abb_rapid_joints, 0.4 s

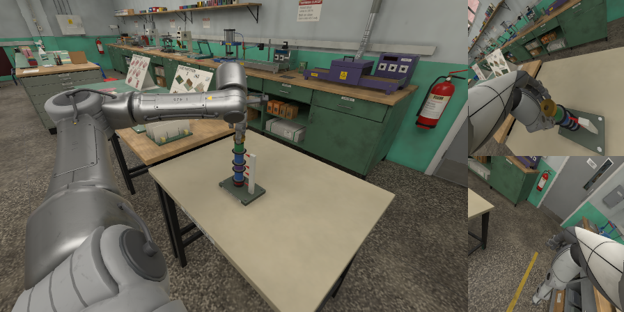R joints 70 77 -28 103 -101 96 -142, 578 -311 1107, 0 0 -100, 100 0 0, 104, tips 9 -10 133, 25 112 135, 7 113 135, -11 113 131. L joints 32 97 -24 121 64 -85 81, 555 543 985, 0 0 -100, -73 -69 0, 38, tips 14 -24 134, 26 -77 136, 7 -78 135, -11 -43 71. Torso joints 589. Base. Head 49 32. Camera 115 68 1310, 56 64 -53, 75 -66 0
T_ROB_R: MoveAbsJ [70.4,77.2,-28.3,102.6,-100.9,96.0,-142.0], vmax, fine, tool0;
T_ROB_R: g_MoveTo 103.7;
T_ROB_R: Set_thumb [8.8,-9.9,133.1];
T_ROB_R: Set_index [24.9,112.2,134.9];
T_ROB_R: Set_middle [6.5,112.7,135.3];
T_ROB_R: Set_ring [-11.4,113.1,131.3];
T_ROB_L: MoveAbsJ [31.7,96.9,-24.0,121.0,64.0,-85.2,81.5], vmax, fine, tool0;
T_ROB_L: g_MoveTo 37.6;
T_ROB_L: Set_thumb [14.1,-23.8,134.4];
T_ROB_L: Set_index [25.7,-77.5,135.5];
T_ROB_L: Set_middle [6.7,-77.8,135.3];
T_ROB_L: Set_ring [-10.7,-43.4,71.4];
Set_torso [589.4];
Set_base [0.0,0.0,0.0];
Set_head [48.8,31.7];

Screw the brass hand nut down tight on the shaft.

T_ROB_R: MoveAbsJ [70.5,77.1,-28.4,102.4,-101.0,96.0,-142.1], vmax, fine, tool0;
T_ROB_L: MoveAbsJ [18.6,109.6,-18.3,113.3,94.2,-48.1,23.2], vmax, fine, tool0;
T_ROB_L: g_MoveTo 19.6;
T_ROB_L: Set_thumb [14.9,-37.1,131.7];
T_ROB_L: Set_index [24.6,-68.7,134.4];
T_ROB_L: Set_middle [6.4,-69.6,133.4];
T_ROB_L: Set_ring [-10.7,-43.4,66.3];
Set_base [0.0,0.1,0.0];
Set_head [48.6,31.7];
